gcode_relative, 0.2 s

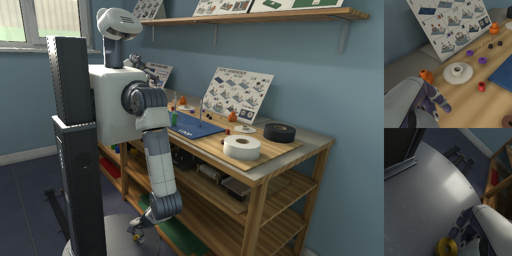R 101 -40 273, 0 1 -100, -10 100 1, 16, tips 17 25 107, 17 67 108, 6 45 63, -10 41 57, -22 41 52. L 469 402 918, -18 -40 -90, -91 42 -1, 19, tips 15 -23 124, 15 -70 125, 6 -44 74, -10 -40 66, -22 -39 60. Base. Camera -333 -915 1208, 62 71 -33, 77 -64 5

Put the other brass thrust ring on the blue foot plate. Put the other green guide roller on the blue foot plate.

T1 G91 G1 X-0.3 Y-0.6 Z8.0 A0.0 B0.0 C0.0 S0.7
